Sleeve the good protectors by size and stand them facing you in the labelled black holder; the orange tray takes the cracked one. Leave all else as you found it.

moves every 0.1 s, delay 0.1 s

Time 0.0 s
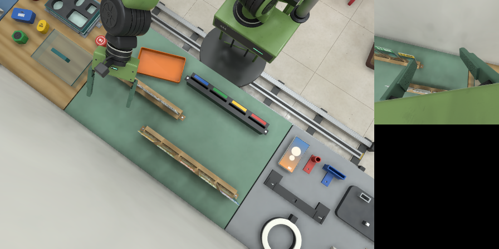C583 R442658290463568437407470523104e535541384

hold
R500498500
R500494500e500494500
R500488500e499487500
R500482500e500481500
R500477500e501479501
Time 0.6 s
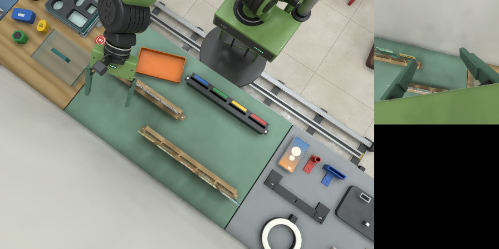C583 R442654290462568437407470523104e535538384

R500473500e503478502
R500476500e502479502
R500480500e500480500
R500481500e499480500
R500479500e500479500
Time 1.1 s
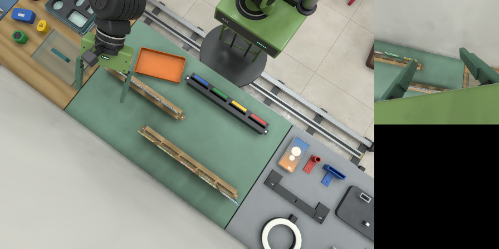C583 R442641289462568437407470523104e536526385

R500479500e500479500
R500480500e500480500
R500482500e499481500
R500482500e499481500
R500481500e499480500
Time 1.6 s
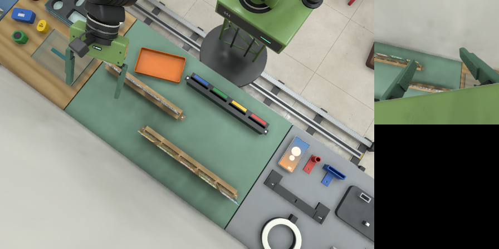C583 R442630290462568437407470523104e536515385

R500479500e500479500
R500479500e500479500
R500480500e500480500
R500482500e499480499
R500486500e497481497
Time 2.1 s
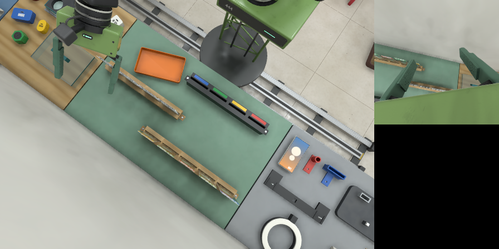C583 R442619290462568437407470523104e536504385

R499492500e497487498
hold
R500499500
hold
hold
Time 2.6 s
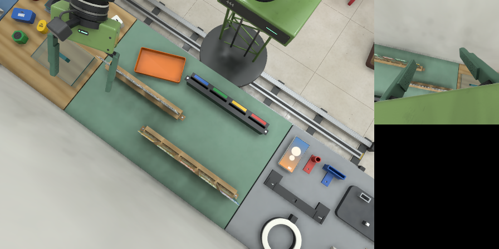C583 R442616290463568437407470523104e535498384

hold
B500501499
B500504497
B500509494
B500515491
B499520487
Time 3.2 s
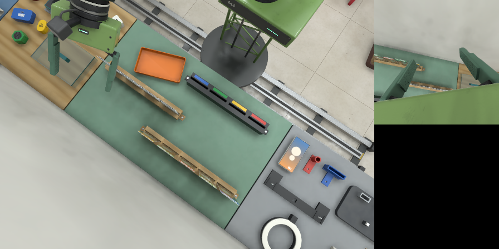C583 R442616290462568438408470524104e536498383

B499525483
B499530479
B498536476
B497541473
B495545471
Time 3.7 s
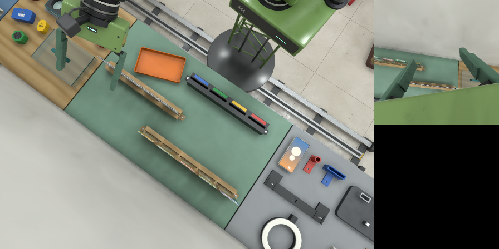C583 R445616292457568441410470531104e545498378

B494549468
B493553465
B490557463
B488560461
B486563459
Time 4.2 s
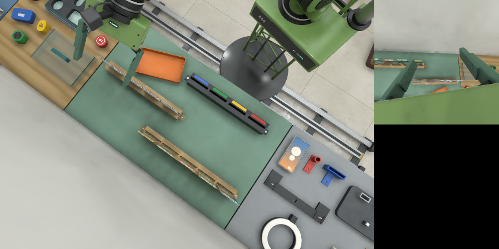C583 R454616297450568447415470542104e563498369

B483565458
B480566457
B478567456
B476567455
B472567455
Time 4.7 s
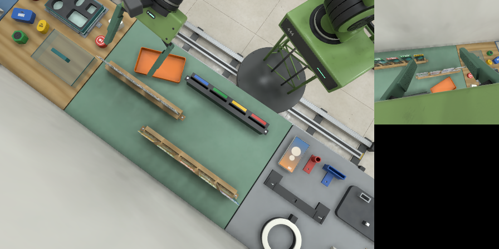C583 R470616304442568456423470556104e589498357

B470566455
B468565455
B466563455
B465560456
B464556458
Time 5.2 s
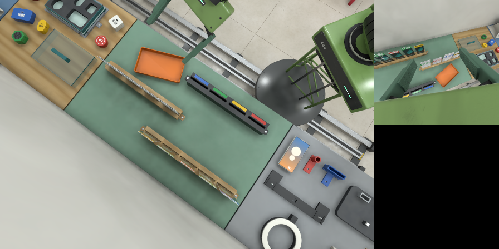C583 R492616314435568467434470568104e618498346

B464553459
B465550460
B465546463
B465541465
B467537467
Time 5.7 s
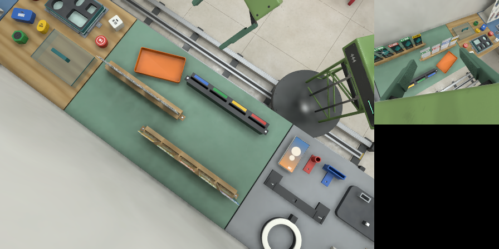C583 R516616325431568477445470578104e646498336

B469534470
B472530473
B475525476
B477521479
B481517483
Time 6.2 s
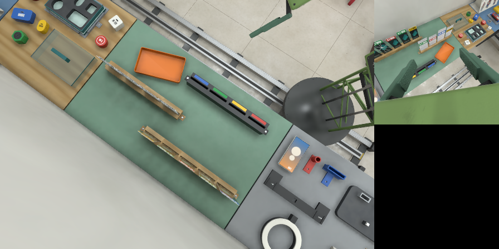C583 R535616333429568485453470583104e666498329

B485514486
B488510489
B492506493
B497503497
hold
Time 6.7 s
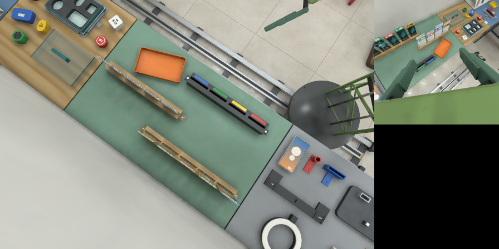C583 R543616336428568488457470585104e675498327

hold
hold
hold
hold
hold
R497505493499499500475
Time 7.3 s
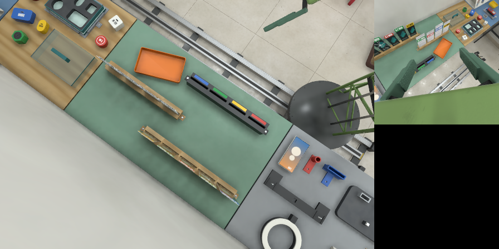C583 R542616336428568488457470585104e675498327

R494511485499498499500
R488521472498495499500
R484529461496493498500
R481535455496493498500
R480535453496493498500
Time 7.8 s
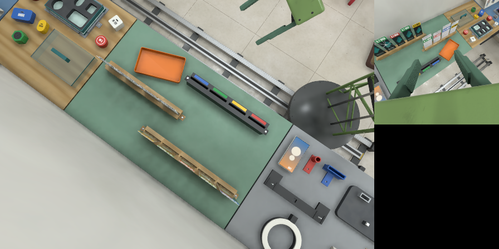C583 R538625325430569481451474583079e665502325

R481535452495492498500
R481536452495492498500
R481536452495492498500
R481535452496492498500
R480536452496492498500
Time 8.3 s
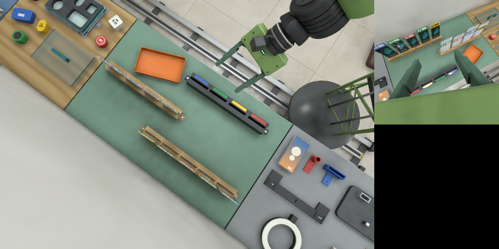C583 R527644298437570466439483577079e642512318

R481536452495493498500
R481535453495493498500
R481534452496493498500
R481535452496493498500
R481535453495493498500
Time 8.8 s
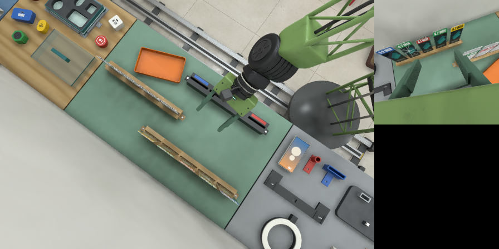C583 R516664272446569452428491569079e619528307

R482533456496493498500
R484530460496494498500
R487524467497495499500
R489519475498497499500
R493512483498498500500
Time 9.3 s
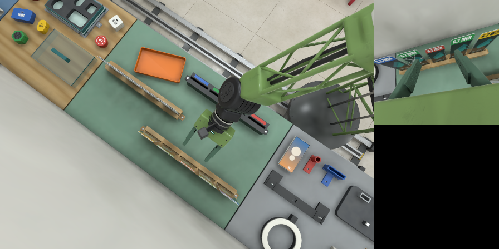C583 R507682249455568442420498560079e602545296

R496508490
R498503497499499500500
R500500499
hold
hold
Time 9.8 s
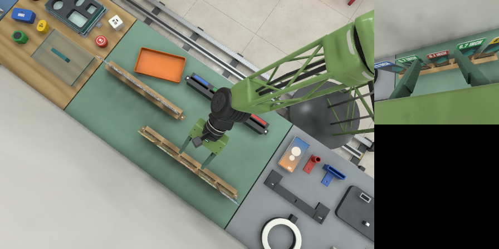C583 R504685243457567439418500558079e599550294

R497504497
R495508493
R493512490
R492512489
R492513488
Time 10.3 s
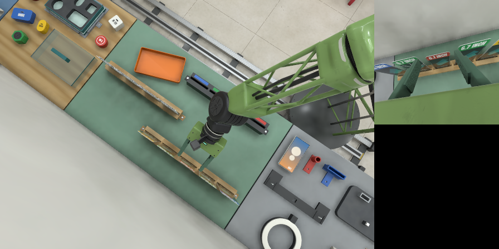C583 R503688241457567439418500558079e596552292

R493512488
R494509491
R495506494
hold
hold
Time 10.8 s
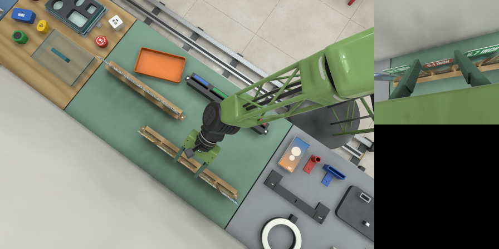C583 R499694235457567439418500558079e593558288

R500500500500500500485
hold
hold
hold
hold
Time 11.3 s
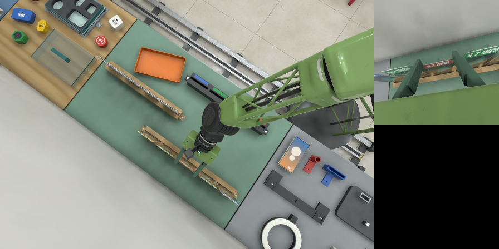C583 R499694235457567439418500558069e592558288

hold
R500491500
R499479499
R499461497
R497447496
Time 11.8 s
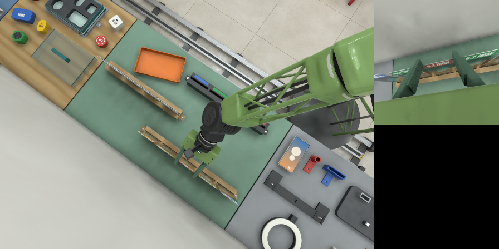C583 R499688235457566439418500558069e594556288

R495439499
R492437504
R487440512
R483446523
R477463537
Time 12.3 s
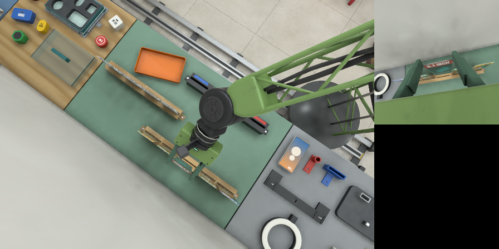C583 R494655238457567439418500558069e608540292

R472481548499500501500
R469493555
R469498557
R469500557499500501500
R469501558
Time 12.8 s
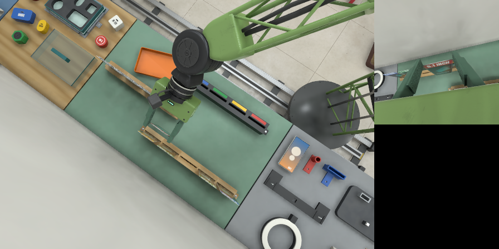C583 R478647266457566439418500558069e604542308

R470501558499501501500
R470501557
R472503553
R475506548499500500500
R483514535
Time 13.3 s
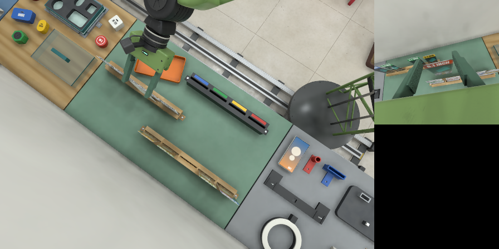C583 R463648297456565438418500558069e594553326

R490522521
R496520508
R500513503
R501506501500500501500
hold
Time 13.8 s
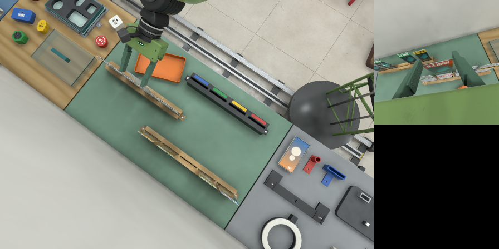C583 R459657305456564437418500558069e588561333

hold
hold
R501506500
R501512500501500499500
R498515499
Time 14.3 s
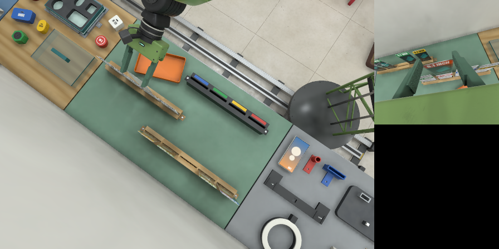C583 R459659305456564437418500558069e588562333

R497514496
R498515497
R500516500
R501522502501500499500
R501530501502500498500
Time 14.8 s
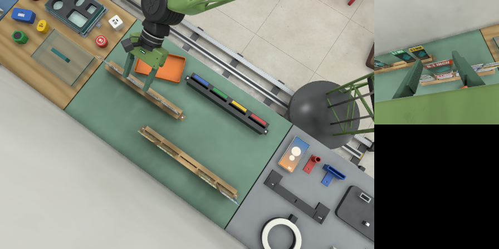C583 R459667304456565438418500558069e585566332

R501537501502500499500
R502539503
R502537504
R502533503
R502525502
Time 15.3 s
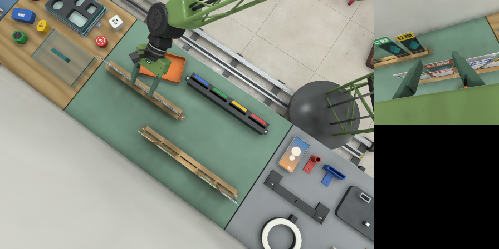C583 R459687306457567439418500558069e579575333

R501514501
R501506501
R500502500
hold
hold
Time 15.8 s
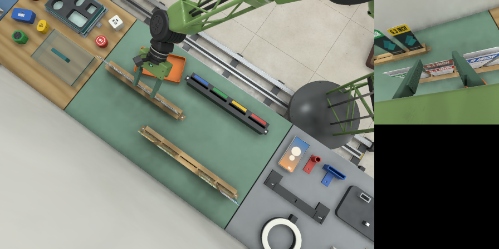C583 R460693306457567439418500558069e577579334

R500500500500500500514
hold
hold
hold
R500501500
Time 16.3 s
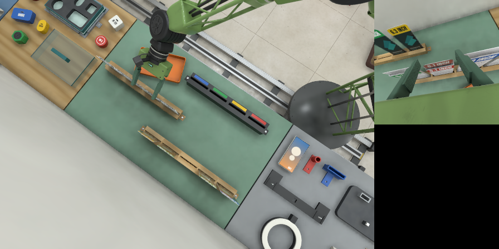C583 R460693306457567439418500558083e577579334

R500505501
R501510501
R501514501500501500500
R501515501
R501512501
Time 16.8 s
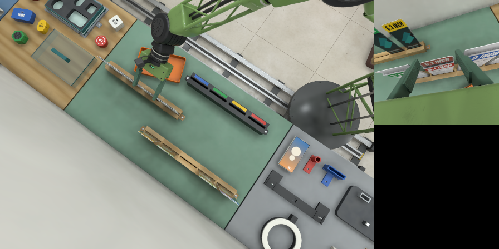C583 R460697306457567440419500558083e576581334

R501508501
R501504501
hold
hold
R500500499500500500487
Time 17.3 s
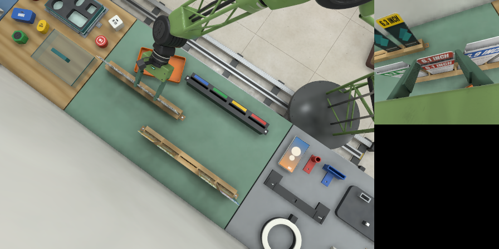C583 R460701307456567440419500559083e575583334

hold
hold
hold
hold
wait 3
R500492500
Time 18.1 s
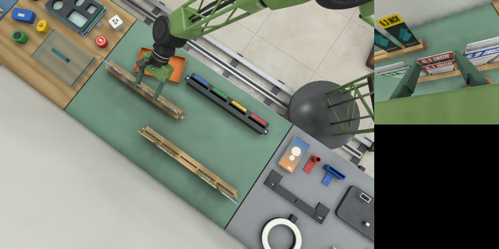C583 R460701307456567440419500559076e575583334

R500482499
R500470500
R502464503
R510471513
R520484519
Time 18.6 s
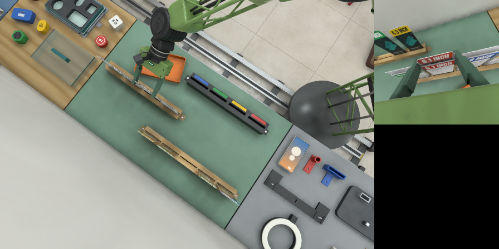C583 R461689307456567440419500559076e579576334

R534494512
R546497499499500500500
R553498486499500500500
R555500478499499500500
R555500473499499500500
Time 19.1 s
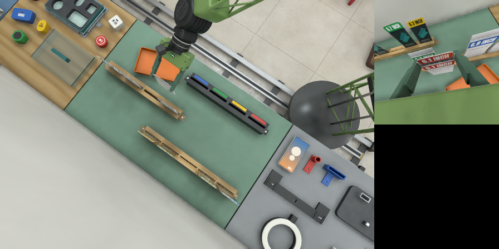C583 R481684310455566439419500559076e589560336

R555500473499500500500
R555500472499500500500
R555500471499499501500
R554500471499499501500
R554500471498499500500
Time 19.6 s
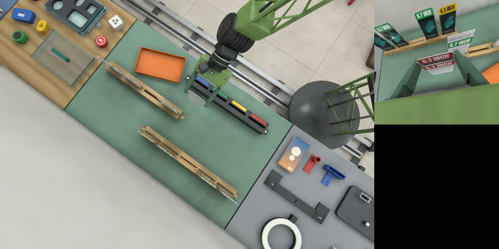C583 R511684295454564438419499559076e601546328

R555500472
R555500472499499500500
R554500471499500501500
R554500473499500501500
R554500476498499500500
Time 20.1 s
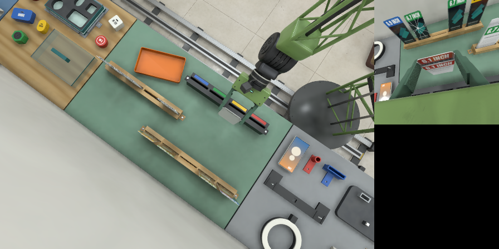C583 R541684279453562437420499559076e610536318

R553500482
R545500494499499500500
R537501506
R526506515
R517511518500500500500
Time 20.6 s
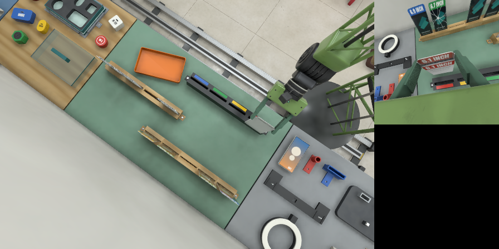C583 R567684273453560435419500559076e615532314

R508513512
R502511505
R500506501
hold
hold
